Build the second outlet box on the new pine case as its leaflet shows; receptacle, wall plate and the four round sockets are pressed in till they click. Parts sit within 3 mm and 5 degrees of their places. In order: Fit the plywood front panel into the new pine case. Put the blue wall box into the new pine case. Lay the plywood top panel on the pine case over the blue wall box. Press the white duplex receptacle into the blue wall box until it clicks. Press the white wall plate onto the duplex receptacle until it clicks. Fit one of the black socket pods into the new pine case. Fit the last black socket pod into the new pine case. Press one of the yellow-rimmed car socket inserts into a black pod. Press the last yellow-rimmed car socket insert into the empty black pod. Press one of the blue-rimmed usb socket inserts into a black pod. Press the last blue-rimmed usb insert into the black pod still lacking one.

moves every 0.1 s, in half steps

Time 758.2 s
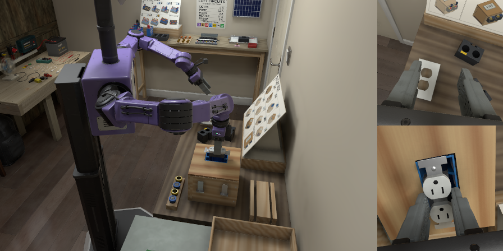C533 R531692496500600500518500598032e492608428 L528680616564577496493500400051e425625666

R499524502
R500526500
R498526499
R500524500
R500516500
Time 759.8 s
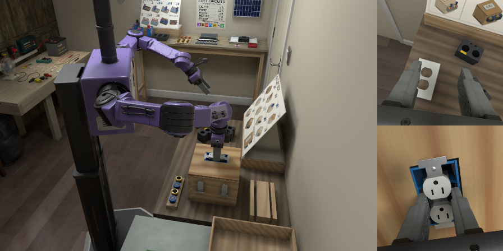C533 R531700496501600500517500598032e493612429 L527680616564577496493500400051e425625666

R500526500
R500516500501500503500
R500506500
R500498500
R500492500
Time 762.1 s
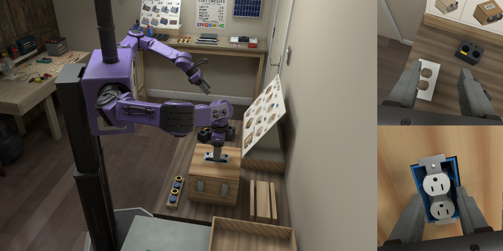C533 R531697496501600501520499598045e493611429 L528680616564577496493500400051e425625666

R501464496513532502500
R501470488517544504500
R503476485519550503500
R506482480519554503500
R508486477522558503500
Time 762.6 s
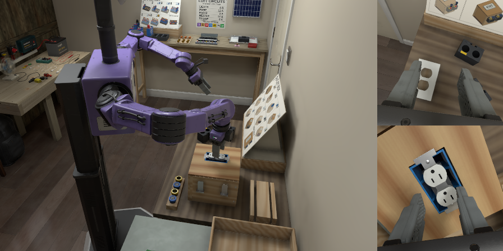C533 R532692494501599513550489586045e487613421 L528680616564577496493500400051e425626666

R508488474524562504500
R508488474524564504500
R508490474524564504500
R510490475525566502503
R510490475527566504500
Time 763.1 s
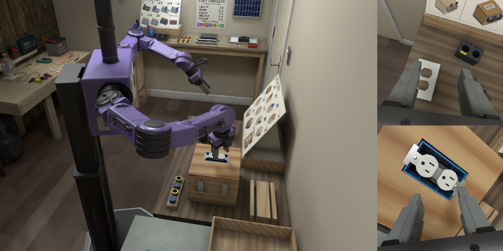C533 R534689489508596528582478552048e477618412 L528680616564577496493500400051e425626666

R510490475527566504500
R510490475525564505500
R510490475524564504500
R512488475524564504500
R512488475525566502500
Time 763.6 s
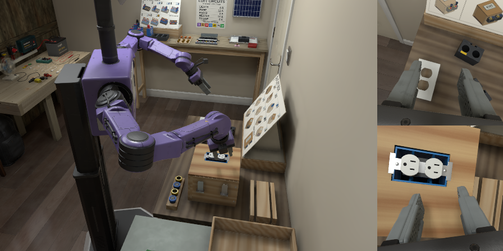C533 R536687483521590538597475506048e466623405 L528680616564577496493500400051e425626666

R512488475525566502500
R511488473525566502500
R512488472525564505500
R513488470527564504503
R513490470524564504500
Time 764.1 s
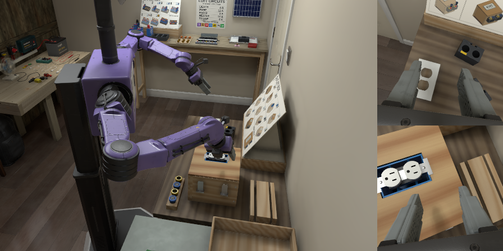C533 R538685478537584540589481458051e456627401 L528680616564577496493500400051e425626666

R511490469524562504500
R511490469522560503500
R510490468522556503500
R510490471521552502500
R510490471518548502500
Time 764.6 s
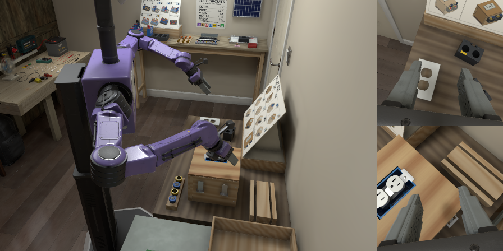C533 R541683472551579535565492425051e448631400 L528680616564577496493500400051e425626666

R510490471516544501500
R509490470515540503500
R508490467512532503500
R508490467509524501500
R505492475
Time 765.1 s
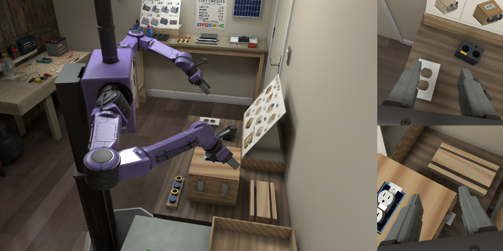C533 R542681465557577529545500411051e444633399 L528680616564577496493500400051e425626666

R503496485
hold
hold
hold
B500500495
B500500482
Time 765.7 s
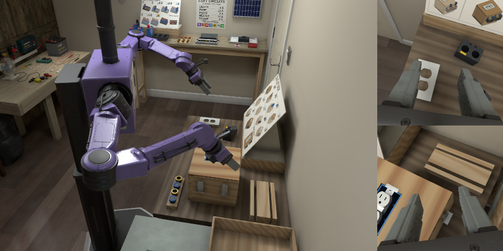C533 R542680463558577528543500410051e442634399 L529680615564577495492500400051e425626666

L501500498 B500500464
R499500497 B500500449
R499500494 B500500440
R498500496500502500500 L501500496 B500500440
B500500447
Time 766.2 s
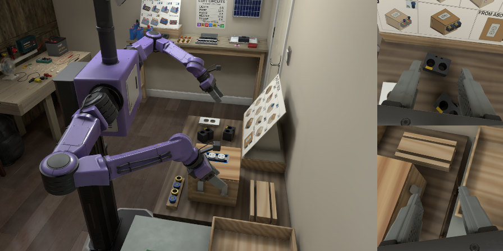C533 R526680438562577516524500403051e418634395 L543680589562577483473501404051e450625661

B500500460
R501500503500500500500 L499500504 B500500478
R502500504 L499500504
L499500504
hold
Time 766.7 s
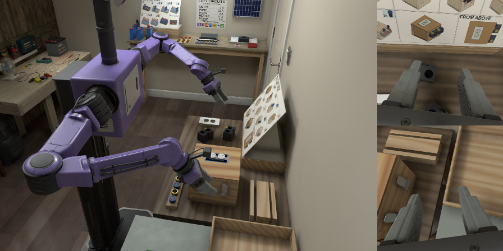C533 R521680432563577512519500402051e408634395 L547680582561577479467500405051e460625657

hold
hold
L499502502500498500500
L492516519500492500500
L484534542500482500504
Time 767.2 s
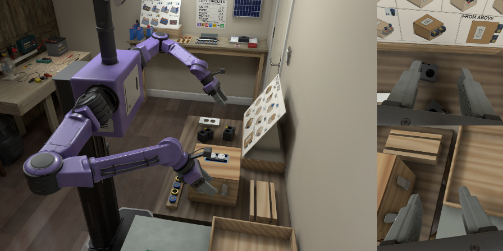C533 R521681432563577512519500402051e408634395 L546682584561577481470500405051e459626657

L473558569500466500500
L463574591500452500512
L455586605500440500500
L452590610500438500513
L452592607499468502500
